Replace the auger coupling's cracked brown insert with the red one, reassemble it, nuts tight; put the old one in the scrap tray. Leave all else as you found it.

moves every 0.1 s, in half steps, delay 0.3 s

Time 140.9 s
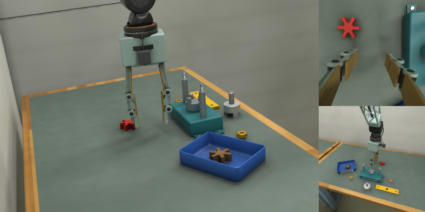C520 R483610539500600500600500508069e570447559

R436492549500488500500
R452516538500490500500
R474538522499494502500
R491550507
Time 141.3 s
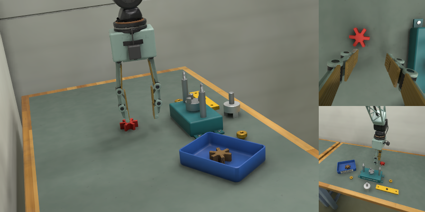C520 R473607547501600500599499515069e565451564

R497542501
R504530500
R508526501501500498474
hold
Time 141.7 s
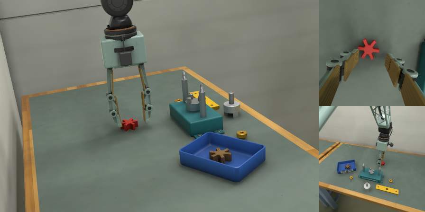C520 R469613549499600500598501518069e562457565

hold
hold
hold
hold
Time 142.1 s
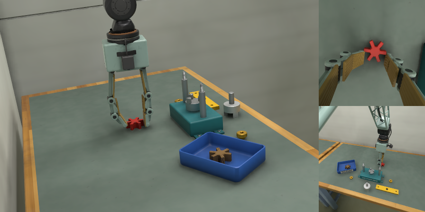C520 R470614550499600500598501518059e562457565

hold
R503510499499500497496
hold
hold
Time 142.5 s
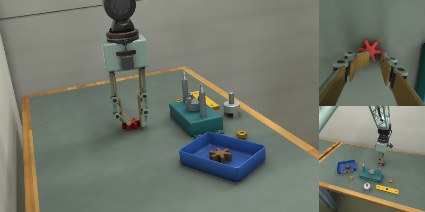C520 R469615550499600500598501518041e561457565

R503510499500500500500
hold
hold
R503510499501500498520
